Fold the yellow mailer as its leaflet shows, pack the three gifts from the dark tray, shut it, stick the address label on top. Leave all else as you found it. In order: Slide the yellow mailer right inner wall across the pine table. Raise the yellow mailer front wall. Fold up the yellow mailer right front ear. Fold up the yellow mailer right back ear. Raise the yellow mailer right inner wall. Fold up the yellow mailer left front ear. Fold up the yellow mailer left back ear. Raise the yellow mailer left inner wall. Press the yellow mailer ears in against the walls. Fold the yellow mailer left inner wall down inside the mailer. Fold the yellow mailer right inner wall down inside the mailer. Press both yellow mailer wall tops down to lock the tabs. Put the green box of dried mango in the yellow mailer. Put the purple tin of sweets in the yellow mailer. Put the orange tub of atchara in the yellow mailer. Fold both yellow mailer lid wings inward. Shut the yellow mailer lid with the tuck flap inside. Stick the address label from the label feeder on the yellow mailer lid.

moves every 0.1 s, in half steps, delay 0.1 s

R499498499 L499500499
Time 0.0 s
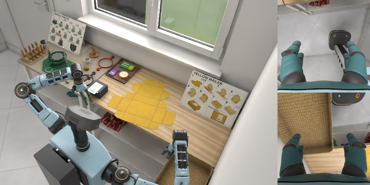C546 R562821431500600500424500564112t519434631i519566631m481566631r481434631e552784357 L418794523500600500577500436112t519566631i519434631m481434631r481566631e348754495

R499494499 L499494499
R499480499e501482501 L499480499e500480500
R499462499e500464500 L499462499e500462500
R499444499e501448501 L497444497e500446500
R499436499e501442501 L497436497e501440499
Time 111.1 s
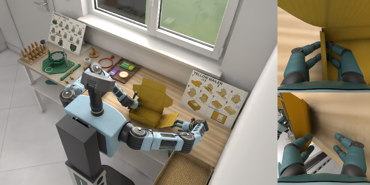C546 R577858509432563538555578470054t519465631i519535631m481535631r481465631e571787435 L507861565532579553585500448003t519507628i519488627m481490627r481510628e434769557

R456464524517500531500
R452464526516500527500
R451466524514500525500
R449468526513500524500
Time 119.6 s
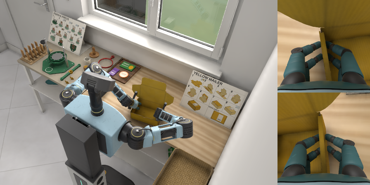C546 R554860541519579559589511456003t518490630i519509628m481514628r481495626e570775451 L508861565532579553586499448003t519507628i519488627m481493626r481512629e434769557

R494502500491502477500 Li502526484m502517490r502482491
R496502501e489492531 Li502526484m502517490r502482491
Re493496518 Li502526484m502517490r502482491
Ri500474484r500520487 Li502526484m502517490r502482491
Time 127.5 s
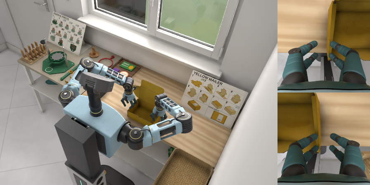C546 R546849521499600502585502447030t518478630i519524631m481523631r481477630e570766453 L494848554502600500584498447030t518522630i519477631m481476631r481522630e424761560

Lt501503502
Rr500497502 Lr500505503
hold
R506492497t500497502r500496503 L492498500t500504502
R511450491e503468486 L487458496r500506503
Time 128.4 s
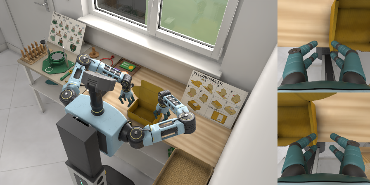C546 R553834516500600501585501447033t519475631i519524631m481523631r481474633e572759443 L485837550501600501585499447033t519525632i519477631m481476631r481527633e414753561

R593424423r500502498 L404468441
R596428423497502500500 L439484465
R580442436
R549464459
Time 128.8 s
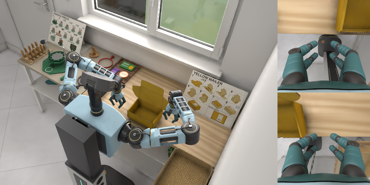C546 R568822503500600501584501446032t519476631i519524631m481523631r481476631e573758427 L473833543501600501584500447032t519524632i519477631m481476631r481524631e404750560

hold
hold
L496500499
hold
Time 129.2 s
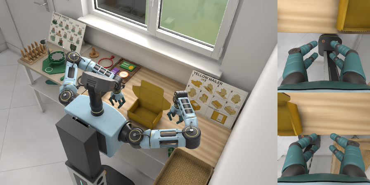C546 R571820501500600500584500446032t519476631i519524631m481523631r481476631e573758425 L473833543500600500585500447031t519524632i519477631m481476631r481524631e404750560

hold
B499502496
B498506489
R497498497 B496511480
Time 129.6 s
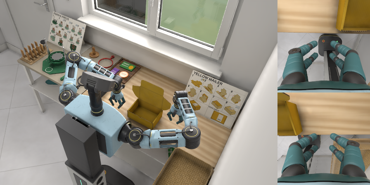C546 R571821500500600500583500445032t519476631i519524631m481523631r481476631e572758423 L474833542500600500584500445031t519524632i519477631m481476631r481524631e404750561

B494516472
B492521465
B491525457
B490529450
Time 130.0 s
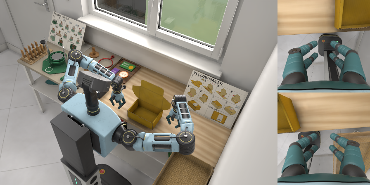C546 R567820489500600500578500437032t519476631i519524631m481523631r481476631e561758413 L474833541500600500578500438031t519524632i519477631m481476631r481524631e407750567

B490533443
B489536437
B487540431
B486543426
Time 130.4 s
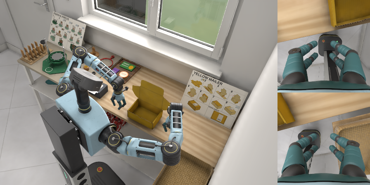C546 R558821472500600500565500424032t519476631i519524631m481523631r481476631e539758398 L476833540500600500566500425031t519524632i519477631m481476631r481524631e414750576

B486545422
B486547418
B485549415
B485550413
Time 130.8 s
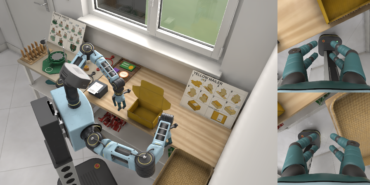C546 R542821452500600500546500411032t519476631i519524631m481523631r481476631e506758385 L477833537500600500547500412031t519524632i519477631m481476631r481524631e426750587

B485551413
B485551412
B485551412
B485550413
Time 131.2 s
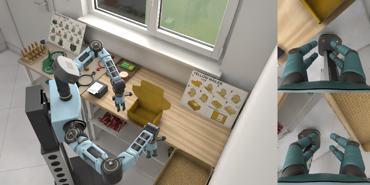C546 R520820436500600500523500403032t519476631i519524631m481523631r481476631e468758379 L478833534500600500523500403031t519524632i519477631m481476631r481524631e441750595

B485549416
B485547419
B486545422
B487542426
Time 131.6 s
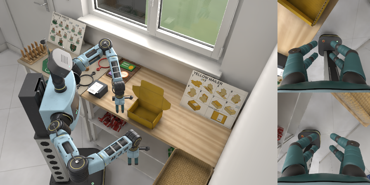C546 R496820426500600500499500400032t519476631i519524631m481523631r481476631e432758383 L478833531500600500500500400031t519524632i519477631m481476631r481524631e457750599

B488539431
B488536437
B489533443
B490529450
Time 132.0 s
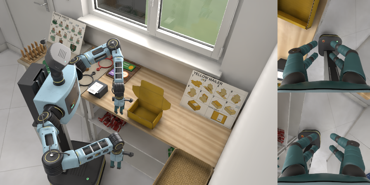C546 R476820422500600500481500402032t519476631i519524631m481523631r481476631e405758391 L478833528500600500481500402031t519524632i519477631m481476631r481524631e469750599

B492525457
B493520465
B494515473
B496511481
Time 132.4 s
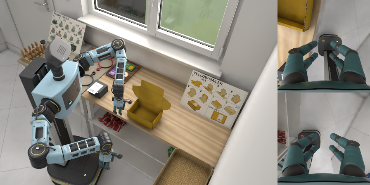C546 R464820421500600500470500404032t519476631i519524631m481523631r481476631e391758398 L478833527500600500471500404031t519524632i519477631m481476631r481524631e476750598

B498506489
hold
hold
hold
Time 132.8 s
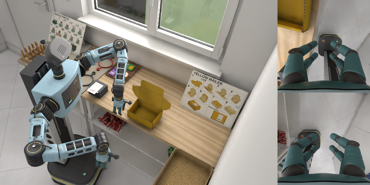C546 R462820421500600500469500405032t519476631i519524631m481523631r481476631e388758400 L478833527500600500469500405031t519524632i519477631m481476631r481524631e478750598

hold
hold
L493508547500506500500t500504500i500495500m500496500r500504500
L489516591501514499500t500516500i500483500m500484500r500516500
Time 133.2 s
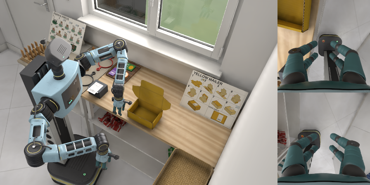C546 R462820421500600500469500405032t519476631i519524631m481523631r481476631e388758400 L477833527500600500469500405032t519524632i519477631m481476631r481524631e478750598

L485524626501518499500t500527500i500472500m500472500r500527500
L482524637503520500500t500530500i500468500m500468500r500531500e434552635
L479526637503520500500e416574636
L482526637504520499500t500511499e396586630
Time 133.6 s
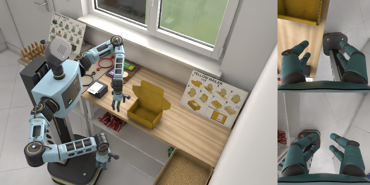C546 R462820421500600500469500405032t519476631i519524631m481523631r481476631e388758400 L475837549501600500459500409093t519555632i519446632m481446632r481553632e467758621

L488524637506518497500r500506499
L498522639504516499500i500498499
L512516639504512499500
L523512639
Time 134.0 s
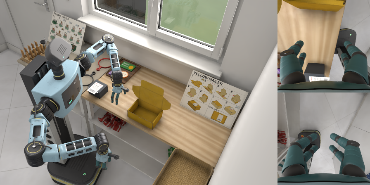C546 R462820421500600500469500405032t519476631i519524631m481523631r481476631e388758400 L475841571502600501450502413102t519559631i519441631m481441632r481559631e445770640

L534506638506504500500
L539502637
L536502637
L529502639
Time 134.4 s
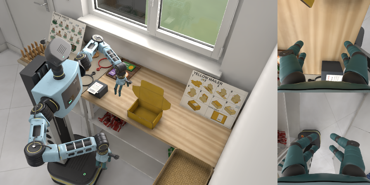C546 R462820421500600500469500405032t519476631i519524631m481523631r481476631e389758400 L481842593502600502448502414102t519559631i519441631m481441632r481559631e426775646

L516504640
L506504641
L499504643e434508499
L496506643e441508497
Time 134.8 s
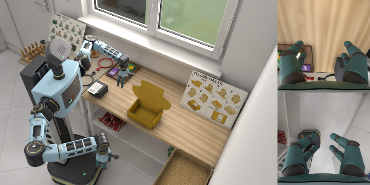C546 R462820421500600500469500405032t519476631i519524631m481523631r481476631e389758400 L483843616502600502448503414102t519559631i519441631m481441632r481559631e413777646

L496506643e453508496
L496506643e467506496
L496504643e480504497
L495506641e490502499
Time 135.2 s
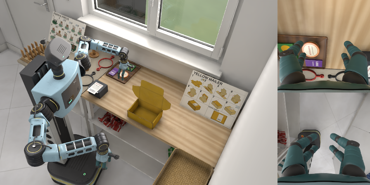C546 R462820421500600500469500405032t519476631i519524631m481523631r481476631e389758400 L483844637502600502448503414102t519559631i519441631m481441632r481559631e407778646

L495506641e504498501
L495506641e510498501
L500510641e528500503
L506516639e547500504
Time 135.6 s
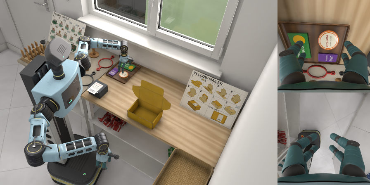C546 R462820421500600500469500405032t519476631i519524631m481523631r481476631e389758400 L482845663502600502448502414102t519559631i519441631m481441632r481559631e407778646

L520536627501500499500e572496504
L533550612e589496498
L529540576
L519518541
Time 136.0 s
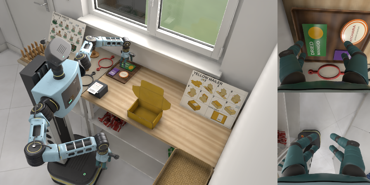C546 R462820421500600500469500405032t519476631i519524631m481523631r481476631e389758400 L487853682501600501448501414102t519559631i519441631m481441632r481559631e421778646

L504502516
hold
hold
L500498500
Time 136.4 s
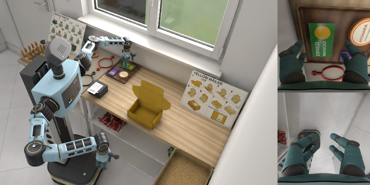C546 R462820421500600500469500405032t519476631i519524631m481523631r481476631e389758400 L487853684502600502448503414102t519559631i519441631m481441632r481559631e422778646

L500506500t500501500i500499500m500499500r500501500
L497516500
L494528503
L493532501
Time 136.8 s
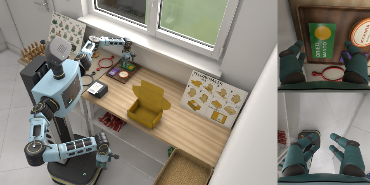C546 R462820421500600500469500405032t519476631i519524631m481523631r481476631e389758400 L487855684502600502448503414104t519560631i519440631m481440631r481560631e423778646

L494536503
L496536501
L497536500
L497536500
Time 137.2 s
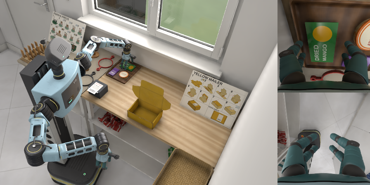C546 R462820421500600500469500405032t519476631i519524631m481523631r481476631e389758400 L487862684502600502448503414104t519560631i519440631m481440631r481560631e425778645

L499530499
hold
hold
hold
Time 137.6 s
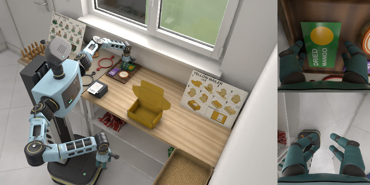C546 R462820421500600500469500405032t519476631i519524631m481523631r481476631e389758400 L487866684502600502448503414105t519560631i519440631m481440631r481560631e428778645

hold
Lt500495500i500505500m500504500r500494500
hold
Li500505500
Lt500495500i500505500m500504499r500494500
Lt500495500i500505500r500494500
